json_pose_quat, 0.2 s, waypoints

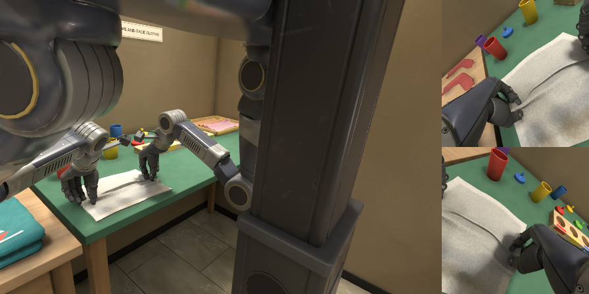R 466 -162 20, -9 4 -100, 100 -1 -9, 18, tips 15 35 124, 21 58 126, 4 78 126, -12 58 122, -28 60 109. L 463 41 19, -9 -4 -99, -100 2 9, 16, tips 15 -33 125, 21 -57 126, 5 -71 125, -13 -57 122, -28 -59 109. Base. Camera -198 297 417, 58 -74 -33, -77 -63 7
{"right": {"position": [0.466, -0.162, 0.020], "rotation": [0.046, -0.710, -0.702, 0.017], "gripper": 0.018, "thumb": [0.015, 0.035, 0.124], "index": [0.021, 0.058, 0.126], "middle": [0.004, 0.078, 0.126], "ring": [-0.012, 0.058, 0.122], "little": [-0.028, 0.060, 0.109]}, "left": {"position": [0.463, 0.041, 0.019], "rotation": [0.049, 0.701, -0.712, -0.018], "gripper": 0.016, "thumb": [0.015, -0.033, 0.125], "index": [0.021, -0.057, 0.126], "middle": [0.005, -0.071, 0.125], "ring": [-0.013, -0.057, 0.122], "little": [-0.028, -0.059, 0.109]}, "base": [0.000, 0.000, 0.000]}

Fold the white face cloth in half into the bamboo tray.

{"right": {"position": [0.463, -0.161, 0.018], "rotation": [0.051, -0.710, -0.702, 0.021], "gripper": 0.000, "thumb": [0.018, 0.062, 0.112], "index": [0.020, 0.040, 0.119], "middle": [0.004, 0.067, 0.124], "ring": [-0.012, 0.061, 0.122], "little": [-0.028, 0.062, 0.109]}, "left": {"position": [0.460, 0.041, 0.018], "rotation": [0.051, 0.701, -0.711, -0.020], "gripper": 0.007, "thumb": [0.016, -0.041, 0.123], "index": [0.021, -0.052, 0.125], "middle": [0.005, -0.068, 0.125]}}
